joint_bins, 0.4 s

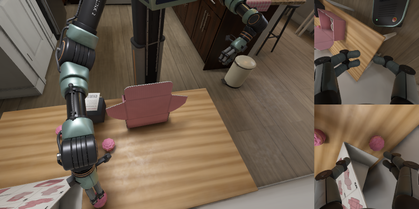R joints 14 41 69 27 -82 -25, 473 -598 910, 5 -24 -97, 98 21 0, 77, tips 0 -48 146, 12 47 146, -12 47 146. L joints -25 46 125 73 -77 -69, 304 221 976, 1 -58 -82, -1 82 -58, 26, tips 0 22 129, 12 -21 130, -12 -21 130. Torso joints 851. Base. Camera 650 -478 1506, -46 37 -81, 55 83 6

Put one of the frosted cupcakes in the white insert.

152 118 103 118 134 120 156 128 128 128 128 128 128 128 128 128 128 128 128 128 128 128 52 128 128 128 128 128 128 128 128 128 128 128 128 128
